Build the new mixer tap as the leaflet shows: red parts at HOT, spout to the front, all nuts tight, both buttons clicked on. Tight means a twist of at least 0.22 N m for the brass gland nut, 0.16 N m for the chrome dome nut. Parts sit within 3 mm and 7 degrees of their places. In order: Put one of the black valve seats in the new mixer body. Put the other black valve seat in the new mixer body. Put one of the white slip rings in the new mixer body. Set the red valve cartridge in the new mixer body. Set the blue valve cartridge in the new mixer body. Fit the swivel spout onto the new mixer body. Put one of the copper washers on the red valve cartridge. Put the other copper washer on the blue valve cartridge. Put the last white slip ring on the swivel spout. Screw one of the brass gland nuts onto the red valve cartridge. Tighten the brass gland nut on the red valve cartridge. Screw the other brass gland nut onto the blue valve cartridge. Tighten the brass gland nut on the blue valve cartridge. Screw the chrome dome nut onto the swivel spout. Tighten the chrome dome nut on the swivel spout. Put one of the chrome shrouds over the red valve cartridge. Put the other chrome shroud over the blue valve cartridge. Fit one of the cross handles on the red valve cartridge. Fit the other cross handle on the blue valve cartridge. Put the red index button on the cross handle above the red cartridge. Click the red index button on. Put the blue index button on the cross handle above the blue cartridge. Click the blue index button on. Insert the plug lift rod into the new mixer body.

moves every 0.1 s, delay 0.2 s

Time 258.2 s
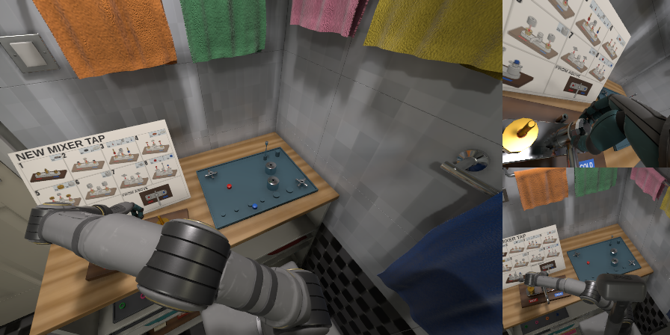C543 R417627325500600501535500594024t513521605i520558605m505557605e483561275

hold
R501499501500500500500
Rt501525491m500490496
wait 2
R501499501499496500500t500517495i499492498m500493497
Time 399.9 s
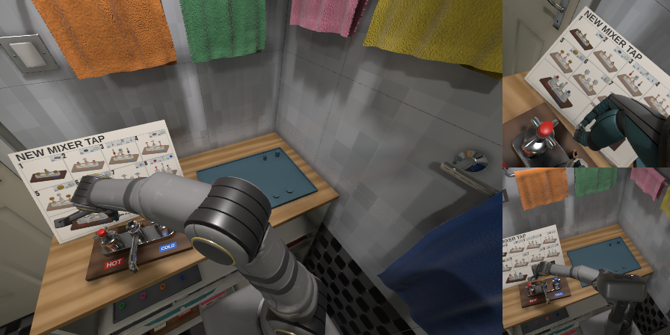C543 R406621330484598486449504586002t513529604i513550605m505538553e499552287

R505492507483492517500
R505492507483491517500
R505492507483491517500
R505492507483491518500
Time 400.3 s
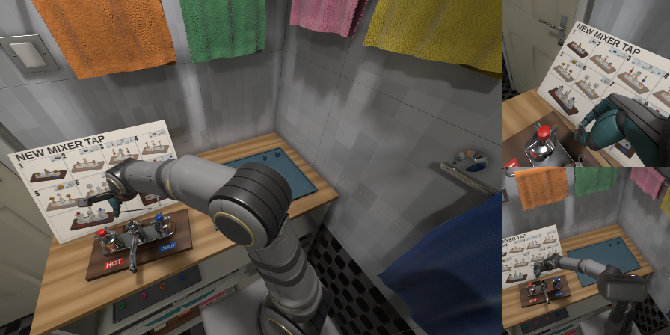C543 R406618331469589467440509580002t513529604i513550605m505538553e505551292

R505492507483491518500
R505492507483491518500
R504492507483491518500
R504492507483491517500
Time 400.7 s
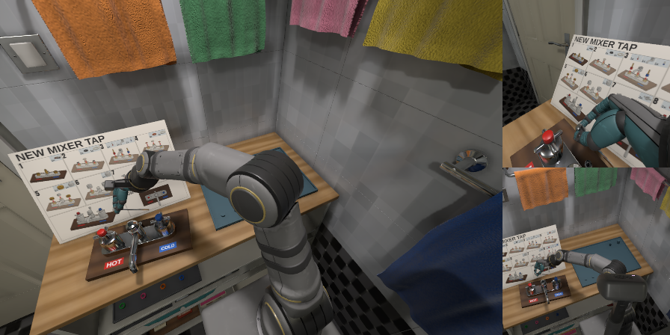C543 R407616332458574448431511571002t513529604i513550605m505538553e509553301

R504493507483491517500
R504493507483492517500
R505494506483492518500
R505494506483492518500
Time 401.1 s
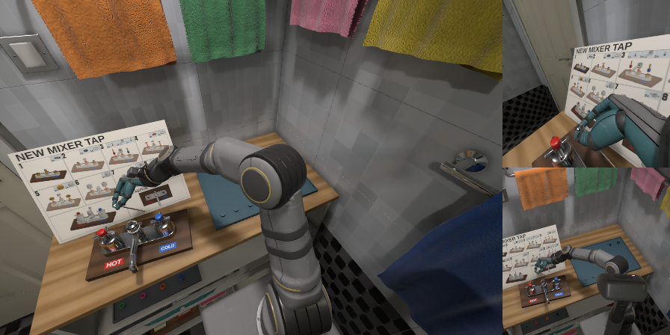C543 R408613334453557433423510563002t513529604i513550605m505538553e511556308

R507496506484491518500
R507499505483491517500
R508503504483491517500
R507506502484492516500
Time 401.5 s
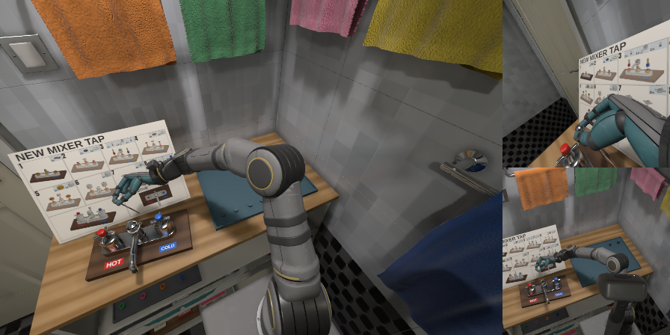C543 R410610335451531419415505553002t513529604i513550605m505538553e514565320

R508510501488494513500
R508512499492496509500
R507510498
R504506498498499502500
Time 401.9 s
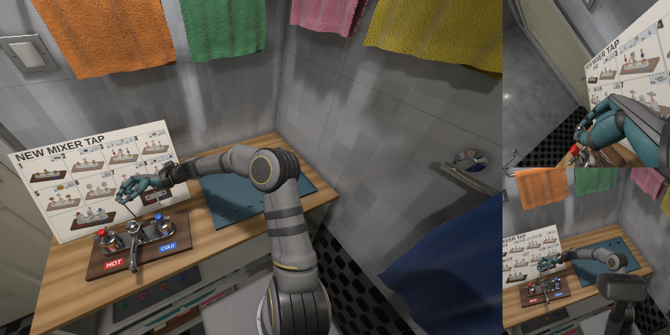C543 R412612336455509411411499545002t513529604i513550605m505538553e515574328

R502502500499499500500
R501500500
hold
hold
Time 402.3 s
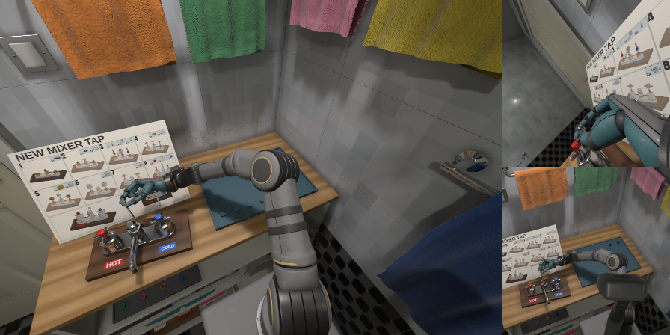C543 R414614335456505410410498544002t513529604i513550605m505538553e515576329

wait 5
R501502500500500499500
R502504500499500498500
R502506500
R502506500
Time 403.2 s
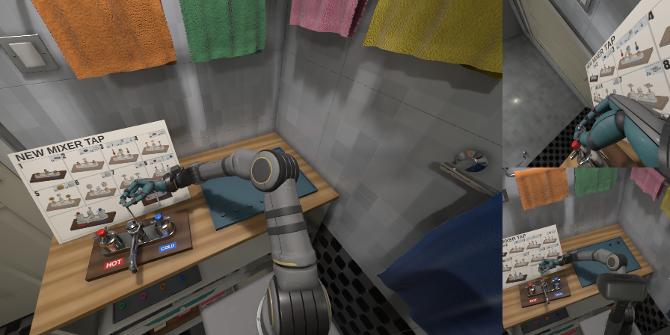C543 R414614335456505410410498544002t513529604i513550605m505538553e515576329

hold
hold
hold
hold
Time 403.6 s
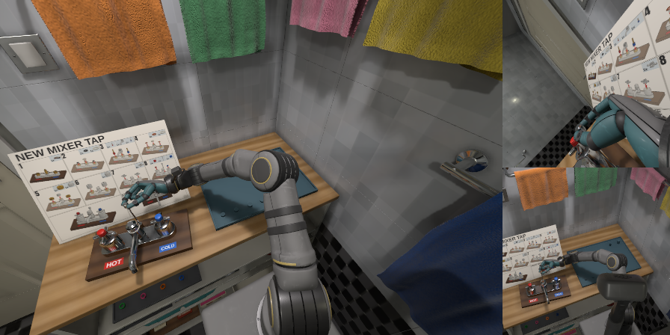C543 R414616335456505410410500544002t513529604i513550605m505538553e515576330

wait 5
R500502500
R500505500
R500508500
R501510500
R501511500
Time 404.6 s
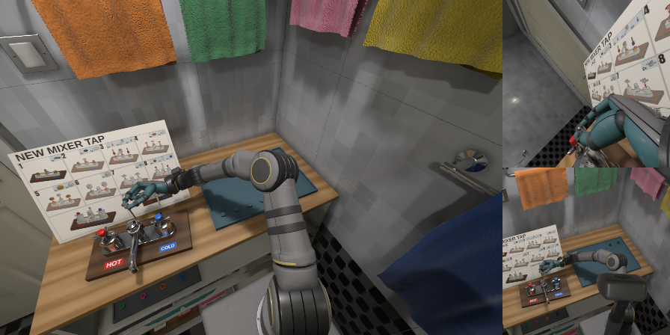C543 R414617335456505410410500544002t513529604i513550605m505538553e515577330

R501511500
R500511500
R500510501
R500509501
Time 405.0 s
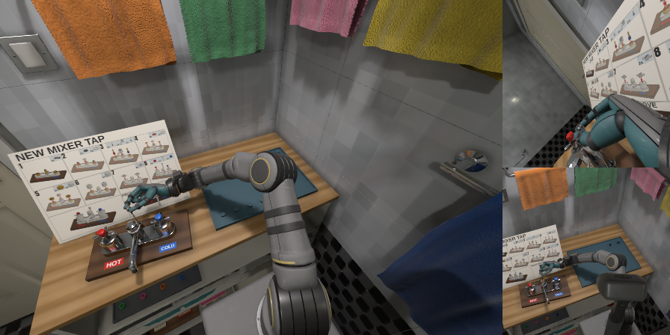C543 R414620335456505410410500544002t513529604i513550605m505538553e515578331

R501506500
R501504500
hold
hold
